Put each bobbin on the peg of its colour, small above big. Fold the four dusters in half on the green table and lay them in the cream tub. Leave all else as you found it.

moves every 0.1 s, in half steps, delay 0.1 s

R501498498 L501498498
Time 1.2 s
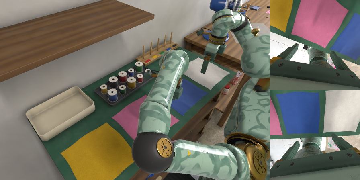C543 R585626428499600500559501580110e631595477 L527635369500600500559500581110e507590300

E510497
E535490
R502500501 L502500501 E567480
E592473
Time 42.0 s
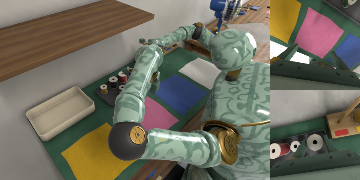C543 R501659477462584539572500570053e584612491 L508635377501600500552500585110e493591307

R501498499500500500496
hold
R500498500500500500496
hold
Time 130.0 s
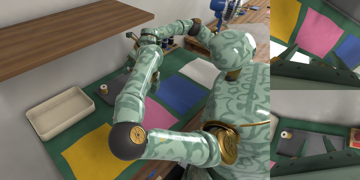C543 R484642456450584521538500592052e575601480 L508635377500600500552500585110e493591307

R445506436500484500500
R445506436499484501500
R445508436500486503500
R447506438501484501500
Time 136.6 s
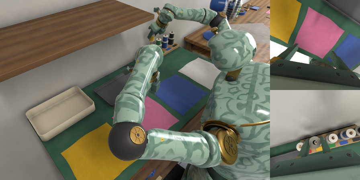C543 R523631516465584542577500564035e612599497 L508635377501600500552500585110e493591307

R501500499
R501504499
R501508499
R499510499
R499510499
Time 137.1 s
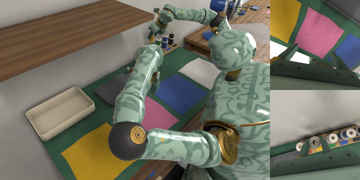C543 R523632516465584542577500564035e612600497 L508635377500600500552500585110e493591307

R501510499
R503510500
R501510499
R501510499
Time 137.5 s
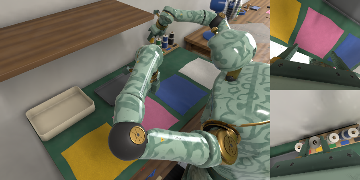C543 R523635516465584542577500564035e612601498 L508635377500600500552500585110e493591307

R501510499
R501512499
R501512499
R500510500
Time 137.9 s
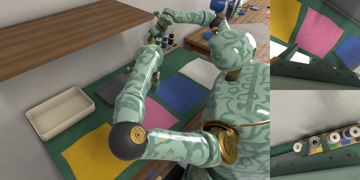C543 R523637516465584542577500564035e612602498 L508635377500600500552500585110e493591307

R500508500
R501510499
R501510499
R501510499
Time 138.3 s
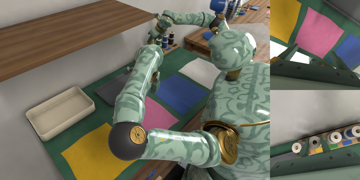C543 R522640516465584542577500564035e612603498 L508635377500600500552500585110e493591307

R501510499
R501512499
R501512499
R501510499
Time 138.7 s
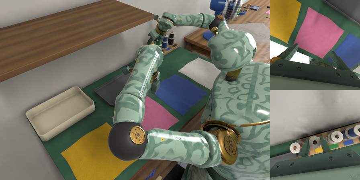C543 R523642515465584542577500564035e612604499 L508635377500600500552500585110e493591307

R501508499
R501510499
R501512499
R501510499
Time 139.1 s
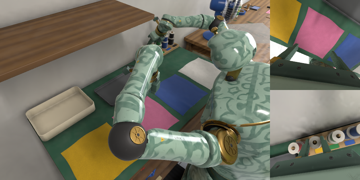C543 R523645515465584542577500564035e613605499 L508635377500600500552500585110e493591307

hold
R501502499
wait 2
R500498500
hold
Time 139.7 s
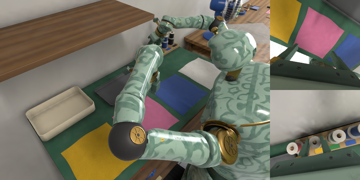C543 R523646515465584542577500564035e613606499 L508635377500600500552500585110e493591307

hold
R501498499
R501498499500500500513
hold
hold
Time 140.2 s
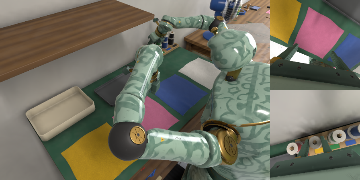C543 R523646516465584542577500564048e613606499 L508635377500600500552500585110e493591307

hold
R504492496 L499500501500504500460
R510484490 L498500504500508500460
R516468482 L495500510500514500460
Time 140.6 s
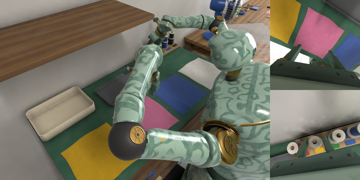C543 R523645515465584542577500564048e613606499 L507635378501600499554500584075e493591307

R521452475 L492502515500520500478
R521442461 L488504519500526500500
R518446452497504500500 L487506521501530501500
R510466455492514500500 L488506522501530501500
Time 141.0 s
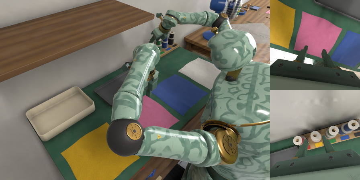C543 R527636509465584542577500564048e615601498 L505636381501600499566500575048e492592311

R501488466489522500500 L487504524500530500500
R494504467487526498500 L485504522500530500500
R490510460487528498500 L487504524500532500500
R490510454486528500500 L488504522501532501500
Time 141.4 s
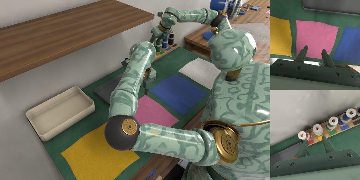C543 R527634501472587540586504551048e612597496 L502637386501600499581500559048e489595316

R490510454486528500500 L487506524501530501500
R490510457486528500500 L487506524501530501500
R489508456486528500500 L485504522500532500500
R487508454486528500500 L488504522500532500500
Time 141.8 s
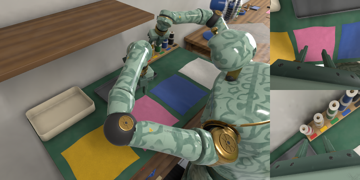C543 R524636492480591536595508532048e604596493 L499639391500600500592500539048e488599321

R487510454486526500500 L488504522501530501500
R489510456486526500500 L487506524501530501500
R489510456486528500500 L485504522500530500500e494524528
R489508453486528500500 L488504522500532500500
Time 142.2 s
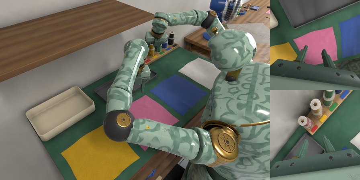C543 R521638483487595529599510511048e596595491 L496640396500600500598500517048e486602326

R487508454486526500500 L488504522501530501500
R489510453486526500500 L487504524501530501500
R487510454486528500500 L487504524500530500500
R487510454487528498500 L487506524500532500500
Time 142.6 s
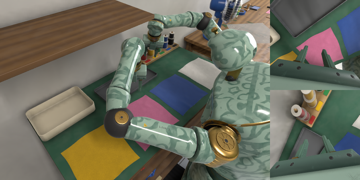C543 R519640473493597521599509491048e589596488 L493641401501600500600499495048e486607331

R487508454486526500500 L488506522501532501500
R489508453486526500500 L488504522501530501500e501510521
R489508453486528500500 L487504524501530501500e502506523
R487508454486528500500 L487504524501530501500
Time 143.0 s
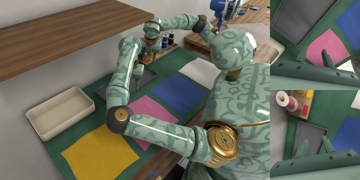C543 R516642464497599512595506470048e583599485 L490643406501600500596499473048e485610336

R487508454486526500500 L488504522500530500500
R488508459489524500500 L488504519500528500500e504502518
R490506463489522500500 L490504518501524501500
R494504473492516500500 L493502513501516501500
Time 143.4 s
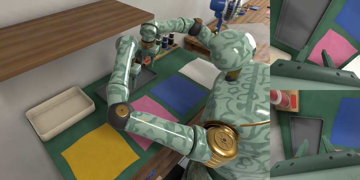C543 R513644455500600504588502453048e577602483 L488644410501600500588499453048e486611341

R496502484494508500500 L497500508501510501500
R499500493
L500498500500502500500
hold
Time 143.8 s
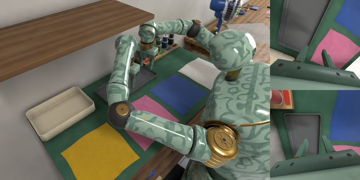C543 R512645452500600500585500448048e575604482 L487644412500600500585500447048e486612343

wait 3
L503498497
L503496497
R501498499500502500500
hold
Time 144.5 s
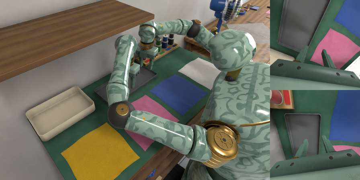C543 R512645452500600500585500448048e575604482 L487644411500600500585500447048e486612343

hold
hold
B497496497
B492488493
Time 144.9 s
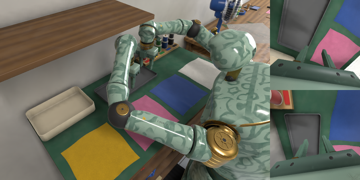C543 R512645452500600500585500447048e575604482 L487644411501600500585500447048e486612343

R504498502 B487478487
B482470482
L504498501 B477463477
B472458474
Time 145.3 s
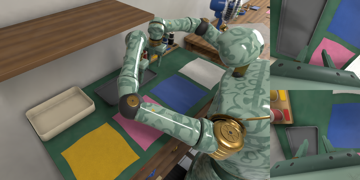C543 R526645462500600500583500444048e588604487 L499644422501600500583500444048e494612351

B469453471
B467450469
B467448467
B467449468
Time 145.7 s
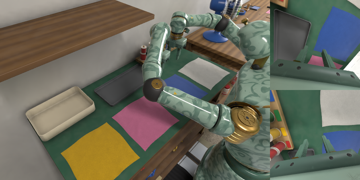C543 R558645479500600500578500437048e620604499 L528644443501600500578500437048e515612371

B468450469
B470454471
B474459474
B478466478
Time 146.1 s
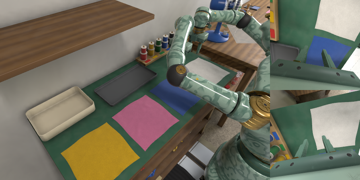C543 R591645495500600500572500430048e655604510 L558644461500600500572500430048e540612392

B483473483
B488481488
B494490494
hold
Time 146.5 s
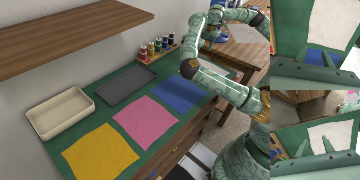C543 R609645502500600500568500427048e676604514 L574644469500600500568500427048e555612402

hold
hold
hold
hold
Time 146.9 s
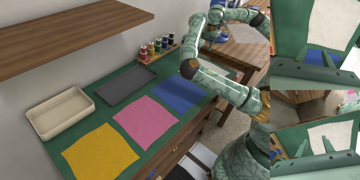C543 R608645502500600500568500427048e677604514 L574644469501600500568500427048e556612403

hold
E502500
E517504
E537509
E550513
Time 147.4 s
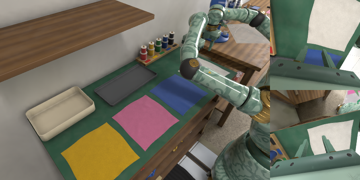C543 R608645502500600500568500427048e678604514 L574644469501600500568500427048e556612403

E542511
hold
hold
hold
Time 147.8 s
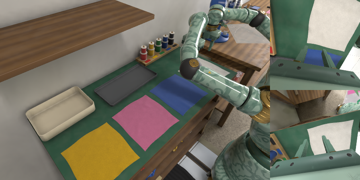C543 R608645502500600500568500427048e678604514 L574644469501600500568500427048e556612403

hold
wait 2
R501504499500500500496 L500504500500500500492
R500510500 L500510500
R499522501500500500496 L499524501
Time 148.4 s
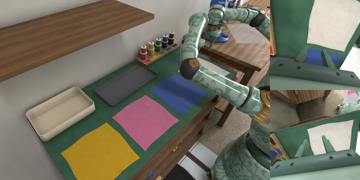C543 R608645502500600500568500427046e678604514 L574644469501600500568500427040e556612403

R499532501500500500496 L496534502
R497542500 L494544503
R497548500 L496550504
R497550500 L496554504
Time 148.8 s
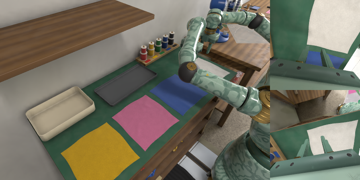C543 R608651502500600500568500427040e677608515 L573651470501600500568500427040e555617403

R497548503 L496552504501500501500
R497544503 L496546504
R499538501 L497538503
R500526500 L499528501e501530501
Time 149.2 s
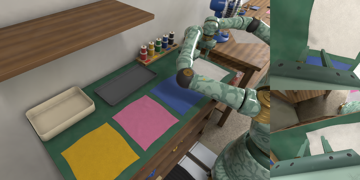C543 R607662503500600500568500427040e677614516 L572662471500600500568500427040e554626403

R499514499 L499518499
R500506497
R501502499
hold
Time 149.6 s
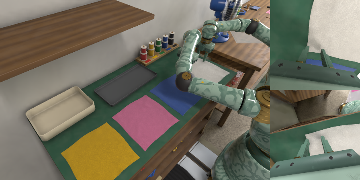C543 R607666503500600500568500427040e676616517 L571667471500600500568500427040e554630403

hold
hold
R500500500 L500502500
R500504500 L500504500
R501506499 L501506501
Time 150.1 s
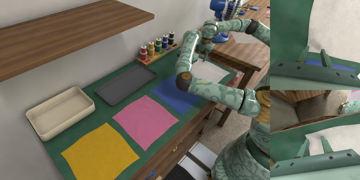C543 R607666503500600500568500427040e677617517 L571667471500600500568500427040e554630403

R501506499 L501504499
R501504499 L501504499
R501504499 L501504499
R501504499 L500506500
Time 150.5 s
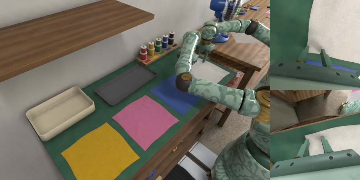C543 R607668503500600500568500427040e677617517 L571668471500600500568500427040e554631403

R501506499 L501506499
L501506499
L500504500
hold
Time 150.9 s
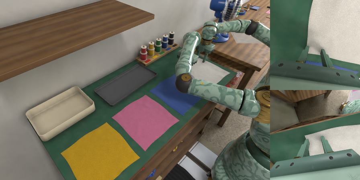C543 R607668503500600500568500427040e677618517 L572670471500600500568500427040e554632403

L500500500
hold
hold
L500500500
R501504499 L500502500
L500504500
L500506500
hold
R501506499
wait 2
R501506499499500499497 L500504500500500500497
hold
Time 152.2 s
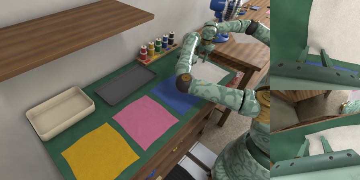C543 R607668503500600500568501427040e677618517 L571670471500600500568500427040e554632403

R501504499499500499497 L500504500501500501497
hold
R501506499500500500497 L500506500501500501497
hold
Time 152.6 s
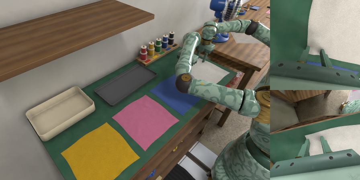C543 R607668503500600500568500427036e677618517 L572670471500600500568500427036e554632403

R501506499499500499497 L499506501500500500497
L499504501
R500506500499500499497 L499504501501500501497
L499506501501500501500
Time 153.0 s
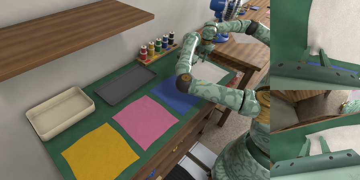C543 R607668503500600500568500427031e677618517 L572670471500600500568500427031e554632403

R501506499500500500497 L499506501500500500497
hold
R501506499499500499497 L499504501501500501497
hold
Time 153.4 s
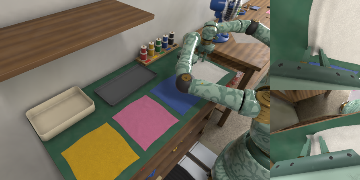C543 R607668503499600500568501427027e677618517 L572670471500600500568499427027e554632403

R501506499500498497497 L500506500501500501497
L499506501500500500500
R501506499500500500497 L497506500500500500497
hold
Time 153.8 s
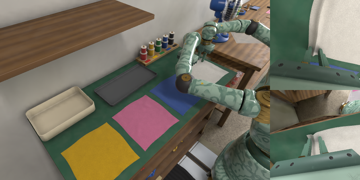C543 R607668503500600501568500427023e677618517 L572670471500600500568500427023e554632403

R501506499499500499497 L500506500501500501497
hold
R500506500499500499497 L499506501500500500497
hold
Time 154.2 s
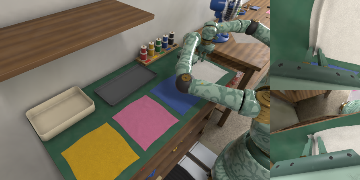C543 R607668503500600500568500427019e677618517 L572670471500600500568500427018e554632403

R501506499499500499497 L497504500500500500497
hold
R501506499500500500497 L499506501501500501497
hold
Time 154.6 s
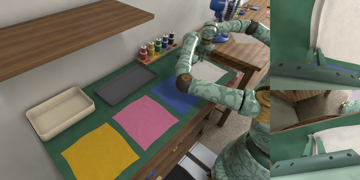C543 R607668503500600500568500427014e677618517 L572670471500600500568500427014e554632403

R501506499499500499497 L500506500500500500497
hold
R501506499500500497497 L497506500500500500497
hold
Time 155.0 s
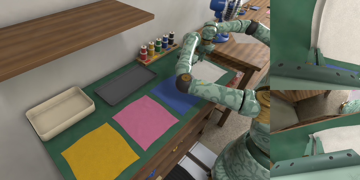C543 R607668503499600500568500427009e677618517 L572670471500600500568500427008e554632403

R501506499500500500497
hold
hold
hold
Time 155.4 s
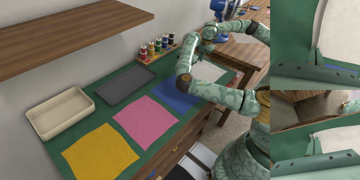C543 R607668503499600500568501427002e677618517 L572670471500600500568500427003e554632403

hold
R501508499499500499507
hold
R501506499
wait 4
R501508499
hold
R501506499
hold
hold
hold
R503504497500500497504 L501502499501500501497
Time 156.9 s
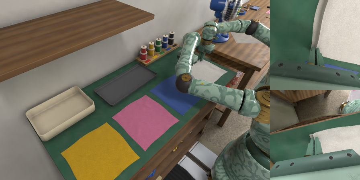C543 R607668503499600500568501427003e677618517 L572670471500600500568500427003e554632403

R504500496 L501498496
R507490493500498500500 L504490493501500501500
R510480490501498501500 L508480491500500503504
R511472488 L512472487502500504500
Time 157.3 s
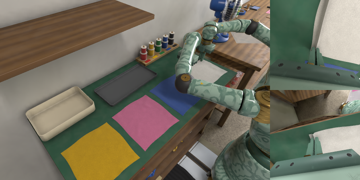C543 R607667502499600500569501427002e677617517 L572669470499600501568501427003e554632402

R514470485501500501500 L514470485503500503500
R515472484503500503500 L515474481504500504500
R519474482506500503500 L518476481504500504500
R519478480506500505500 L521478478506500505500
